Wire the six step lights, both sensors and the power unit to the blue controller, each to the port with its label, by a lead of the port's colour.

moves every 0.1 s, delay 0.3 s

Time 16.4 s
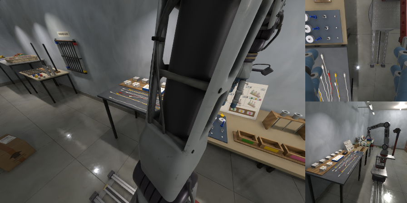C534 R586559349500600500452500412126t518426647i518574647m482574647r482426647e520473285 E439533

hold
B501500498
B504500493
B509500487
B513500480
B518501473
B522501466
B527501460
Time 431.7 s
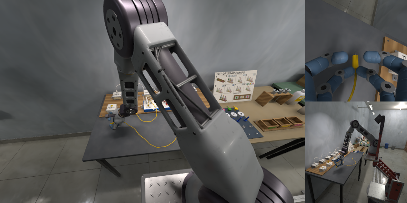C545 R432647348440579512462458582023t518481631i518519630m482507644r482490644e493510315 E494545

R490490527513496487500
R490490529512497486500
R489491530512497486500
R487491531512498485500
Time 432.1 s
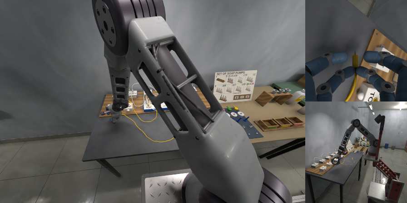C545 R429644360454585525448451570023t518481631i518519630m482507644r482490644e491508311 E494545

R485491533511498485500
R484491532509498484500
R483494532508498483500
R482497531508499483500
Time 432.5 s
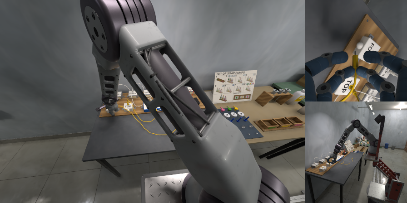C545 R424640373472588539435453559023t518481631i518519630m482507644r482490644e486512309 E494545

R482500529507500482500
R482500524505499482500
R483501518502499482500
R485502512500500482500
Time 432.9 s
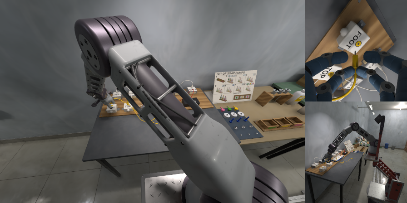C545 R417639387494588548423465553023t518481631i518519630m482507644r482490644e477523311 E494545

R486505504499500482500
R490509500497500484500
R495515499497500489500
R499518501498500494500
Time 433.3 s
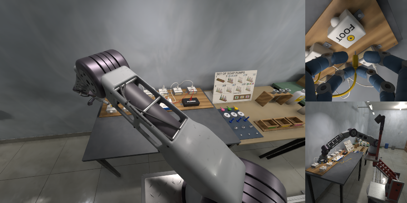C545 R411639392517586548416487552023t518481631i518519630m482507644r482490644e468542312 E494545

R501512501
R501505501
hold
hold
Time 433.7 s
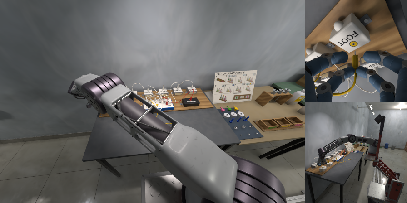C545 R410646392527585545415499552023t518481631i518519630m482507644r482490644e464556313 E494545

hold
hold
hold
hold
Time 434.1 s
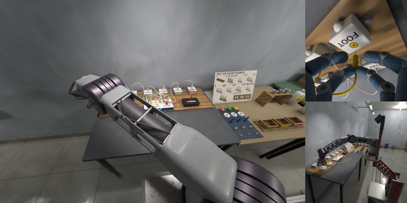C545 R410646392526585545415499552023t518481631i518519630m482507644r482490644e464556313 E494545

hold
hold
hold
hold
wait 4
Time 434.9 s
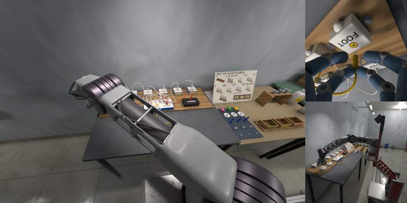C545 R410646392526585545415498552023t518481631i518519630m482507644r482490644e464556313 E494545

R500504499502500498500
R500508497504500497500
R500510497503500497500
R500508498502500498500
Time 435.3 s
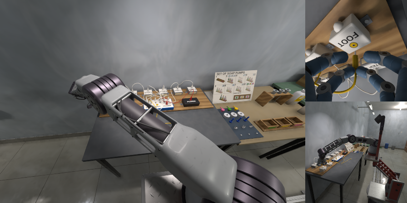C545 R410646392527585546415499552023t518481631i518519630m482507644r482490644e464556312 E494545

R500507500
R500505500
R500505500
R500506499
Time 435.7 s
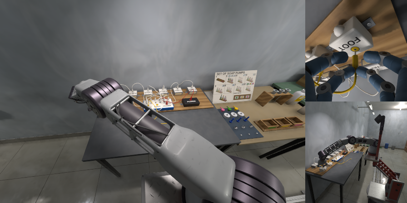C545 R410650391530582549415500552023t518481631i518519630m482507644r482490644e463560311 E494545

R500507500
R500508500
R500508500
R500510500
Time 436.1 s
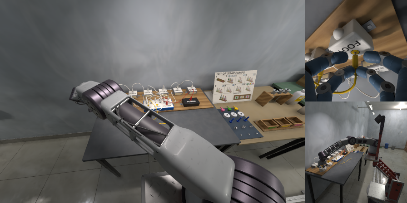C545 R410652391530582549415499553023t518481631i518519630m482507644r482490644e462561312 E494545

R501511500
R501512500
R501513500
R501515500
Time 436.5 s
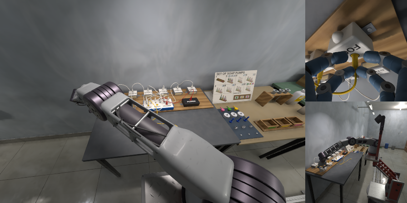C545 R410654391530582549415499553023t518481631i518519630m482507644r482490644e462563312 E494545

R501515500
R501513500
R502505500
R502498500
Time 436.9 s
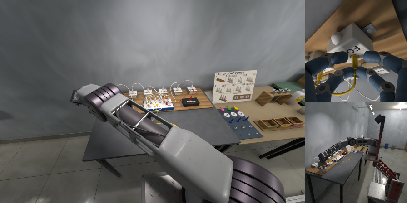C545 R410655391530581550415499553023t518481631i518519630m482506643r482488644e462565312 E494545

R501497500
R500498501
Rm500483491
hold
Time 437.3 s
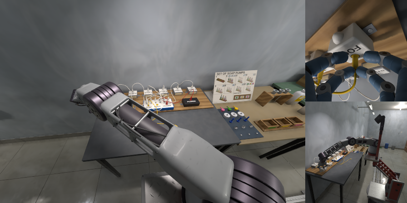C545 R410654391530582549415500553023t518481631i518519630m482507644r482490644e462563311 E494545

Rm500505501r500496500
Rm500514502r500493500
Rr500490499
Rm500511501r500493500
Rm500500501r500500501
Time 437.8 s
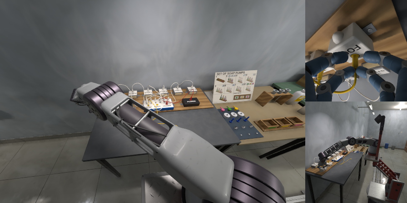C545 R410654391530582549415500553023t518481631i518519630m482508644r482489644e462562312 E494545

Rm500495500r500504502
Rm500494500r500505502
Rm500495500
hold
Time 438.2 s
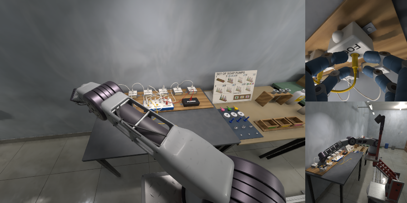C545 R410653391530582549415500552023t518481631i518519630m482519646r482482645e462562312 E494545

hold
hold
hold
hold
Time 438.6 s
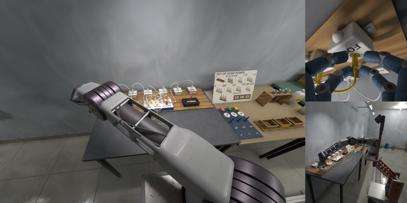C545 R410654391530582549415500552022t518481631i518519630m482513646r482486646e462562312 E494545

R497491495
R494481490
R492470486
R492466486
R494467490
R498472497501499500500
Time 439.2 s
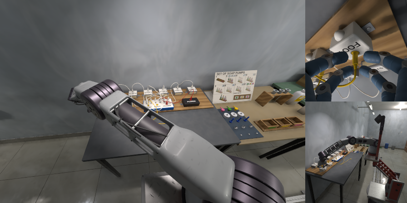C545 R409648388530582549415500552022t518481631i518519630m482513646r482486646e462556309 E494545

R507473510504498500500
R515471522507497500500
R522473532509495500500
R526475535510493500500
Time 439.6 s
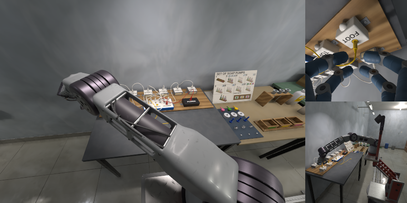C545 R407634385529581551414499551022t518481631i518519630m482513646r482486646e463545307 E494545

R531478536509490500500
R534479534509488500500
R537481529508486501500
R538484522506483501500
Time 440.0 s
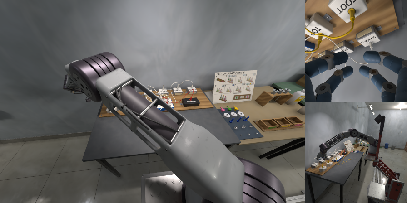C545 R417623400524574563410492543022t518481631i518519630m482513646r482486646e471532310 E494545

R539488511502482500500
R537494500499482500500
R533500491496482500500
R529505485494483500500
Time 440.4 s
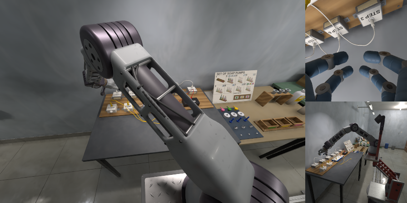C545 R433615412507567574403488520022t518481631i518519630m482513646r482486646e486515313 E494545

R524509480492484501500
R521512476491484501500
R518514473490484500500
R516516470489485500500
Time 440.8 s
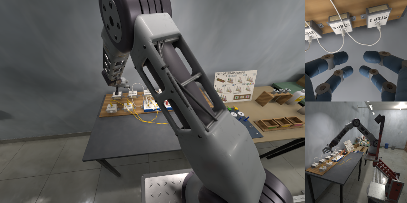C545 R446615407488571569401488495022t518481631i518519630m482513646r482486646e498504312 E494545

R515518469488486499500
R515519469487486499500
R514519469487486499500
R515519468487487498500
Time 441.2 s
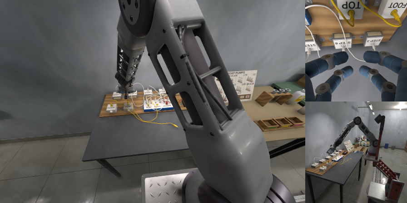C545 R453622394473581553405485474022t518481631i518519630m482513646r482486646e506499312 E494545

R515520468486488497500
R517520469486488496500
R518519471486488496500
R518517472485489495500
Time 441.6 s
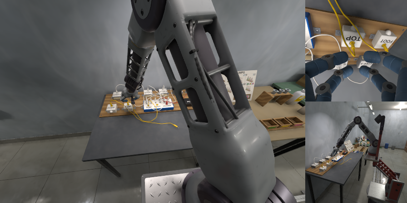C545 R459630380467589530411481459022t518481631i518519630m482513646r482486646e510498314 E494545

R520517474485489494500
R521517475486489494500
R523516478486490493500
R524515481486490492500
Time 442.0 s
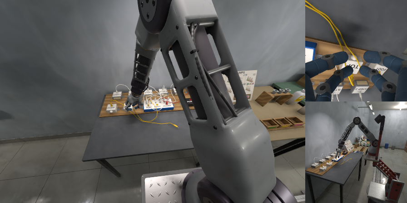C545 R467638367470595505418477448022t518481631i518519630m482513646r482486646e512501318 E494545

R526516484487490491500
R527515487488490490500
R528514490488491489500
R530513492488491488500
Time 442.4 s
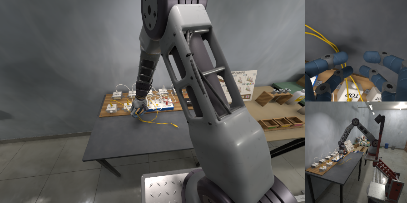C545 R478645357482597481424474441022t518481631i518519630m482513646r482486646e512506324 E494545

R532512494489491488500
R533510496489492487500
R535509498490492486500
R535507500491492485500
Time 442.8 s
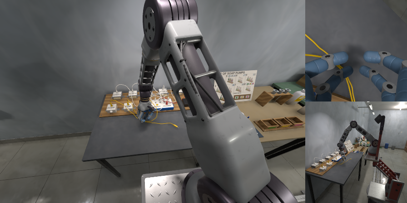C545 R491651352502593463428476435022t518481631i518519630m482513646r482486646e512514330 E494545

R536505502492493485500
R536503503492493485500
R536501505492493484500
R535500507493493483500
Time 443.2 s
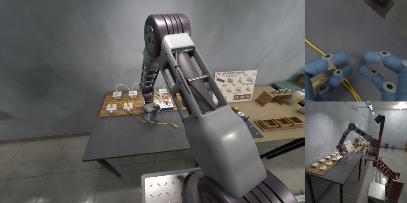C545 R507654351525584452431481430022t518481631i518519630m482513646r482486646e512523336 E494545

R535499509494493483500
R534499510495493483500
R532502511496493483500
R529506511496494484500
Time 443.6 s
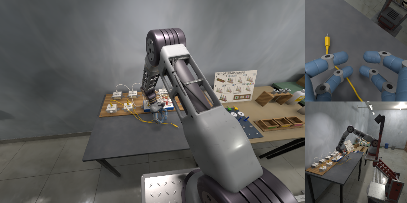C545 R524654354549570447435489425022t518481631i518519630m482513646r482486646e513532341 E494545

R520512508498496489500
R510516504499498494500
R503511501
R501504500
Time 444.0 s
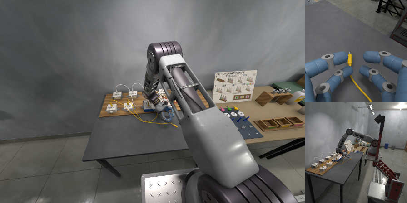C545 R537655359568552448440498420022t518481631i518519630m482513646r482486646e513543345 E494545

hold
hold
R502505497
R505510495
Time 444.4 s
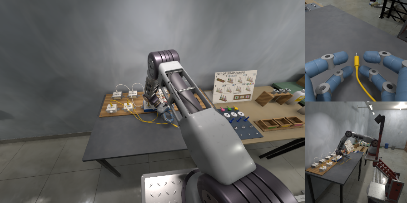C545 R539659359570550449441500419022t518481631i518519630m482513646r482486646e513547346 E494545

R506513495
R505513496
R504512497
R503510498
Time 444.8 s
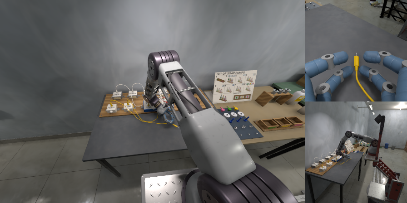C545 R541662358570550449441500419022t518481631i518519630m482513646r482486646e513549347 E494545

R502506498
R502502498
hold
Rm500500501r500501501
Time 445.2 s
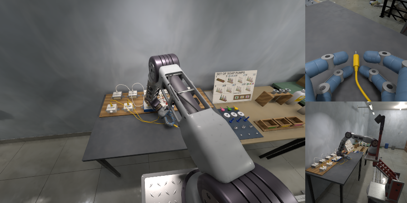C545 R542667357570550449441500419022t518481631i518519630m482513646r482486646e514552348 E494545

hold
Rm500501501
Rm500495501r500507500
Rm500490500r500511499
Rm500488499r500513499
Rm500485497r500510498
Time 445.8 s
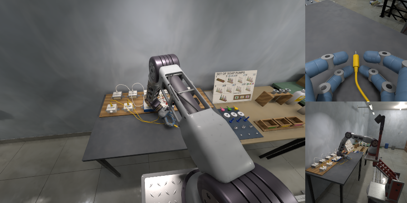C545 R542667356570550449441500419022t518481631i518519630m482513647r482487647e514551348 E494545

R501502500m500485494r500510496
Rm500486493r500508495
Rm500491495r500504496
Rm500494495r500502496
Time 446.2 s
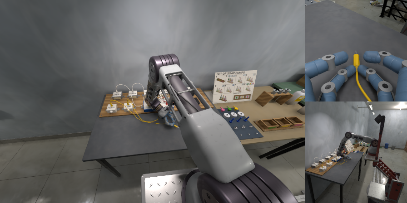C545 R542666356570550449441500419022t518481631i518519630m482509650r482492649e514551348 E494545

Rm500496496
Rm500497496r500505495
Rm500496496r500507496
Rr500509497
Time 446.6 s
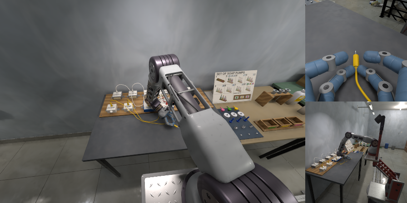C545 R542667356570550449441500419022t518481631i518519630m482508647r482490647e514551348 E494545

Rm500494498r500510499
Rm500487493r500515494
Rm500481490r500519489
Rm500481489
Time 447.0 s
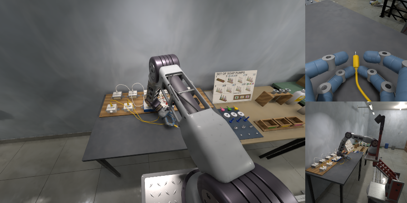C545 R543667356570550449441500419022t518481631i518519630m482510645r482491645e514552348 E494545

hold
Rm500482490
Rr500518490
hold
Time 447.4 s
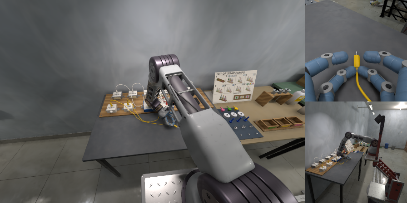C545 R543667356570550449441500419023t518481631i518519630m482509645r482492645e514552348 E494545

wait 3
Rm500508500r500492500
Rm500511499r500489499
Rm500510498r500490498
Rm500506500r500494500
Rm500498502r500501502
Rm500495503r500504503
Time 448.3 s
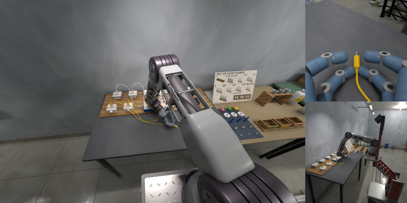C545 R543667356570550449441500419023t518481631i518519630m482516644r482486644e514552348 E494545

hold
Rm500492502r500506502
Rm500491502r500507502
Rm500490501r500507501
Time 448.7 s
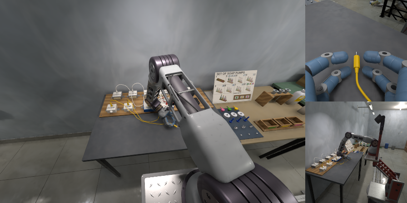C545 R543667356570550449441500419023t518481631i518519630m482516646r482485646e514552348 E494545

Rm500492499
Rm500496497r500502498
Rm500503497r500498497
R501503500
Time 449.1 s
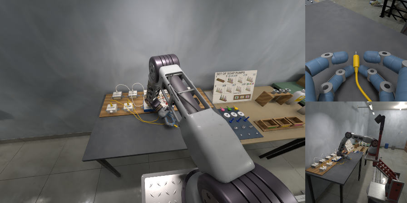C545 R542667356570550449441500419022t518481631i518519630m482510649r482490648e514551348 E494545

R500503500m500504499r500497499
Rm500506500r500495500
Rm500507502r500494502
Rm500508503r500493503
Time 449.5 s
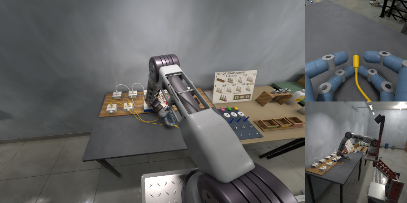C545 R543667356570550449441500419022t518481631i518519630m482511645r482489645e514552348 E494545

Rm500508504r500493504
Rm500507504r500493504
Rm500495502r500504502
Rm500490501r500510501
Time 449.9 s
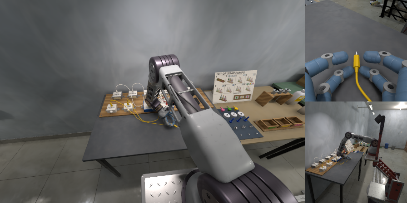C545 R542667356570550449441500419023t518481631i518519630m482514646r482487646e514552348 E494545

Rm500490501
Rm500487498r500514498
Rr500514495
Rr500513493
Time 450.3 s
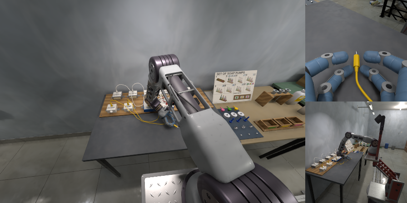C545 R542667357570550449441500419022t518481631i518519630m482512649r482489649e514551348 E494545

hold
Rr500496498
Rr500494498
Rr500493498
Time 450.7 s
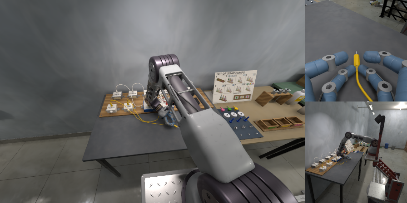C545 R542666357570550449441500419022t518481631i518519630m482510650r482492649e514551348 E494545

Rr500499497
Rr500504498
Rr500506500
Rr500507501
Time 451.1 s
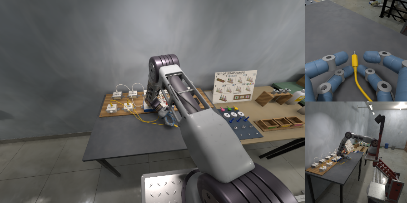C545 R542667356570550448441499419022t518481631i518519630m482508649r482486646e514552348 E494545

Rr500510501
Rm500493495r500519490
Rm500492495
Rr500516490
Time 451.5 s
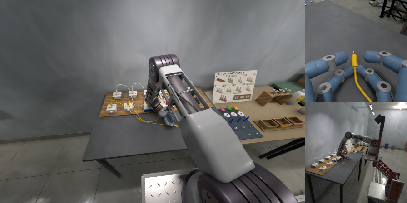C545 R542667356570550448441499419022t518481631i518519630m482507649r482489647e514551348 E494545

Rm500489495r500513493
Rm500489496r500511494
Rm500490496
hold
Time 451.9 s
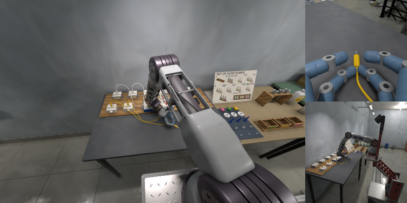C545 R542667356570550449441500419022t518481631i518519630m482510648r482493645e514552348 E494545

hold
hold
Rm499491497r500511495
Rm499492497
